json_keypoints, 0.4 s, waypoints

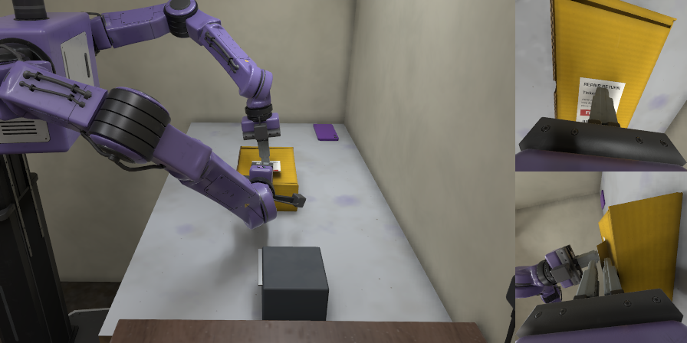R 548 -64 97, 22 97 -9, -2 -9 -100, 14. L 560 19 87, 14 -2 -99, 98 -13 14, 0. Base. Camera 418 -1005 548, 11 90 -43, 99 -11 1
{"right": {"points": [521.3, -180.3, 107.3, 548.3, -62.3, 113.6, 547.5, -65.3, 79.5]}, "left": {"points": [543.6, 21.3, 205.5, 569.7, 18.0, 88.0, 550.0, 20.7, 85.3]}, "base": [0.0, 0.0, 0.000]}

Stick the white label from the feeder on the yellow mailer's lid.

{"right": {"points": [508.4, -242.6, 138.6, 535.6, -123.9, 152.9, 534.4, -128.2, 102.9]}, "left": {"points": [542.0, -3.1, 221.9, 568.3, -6.2, 104.5, 548.2, -3.4, 101.7]}}
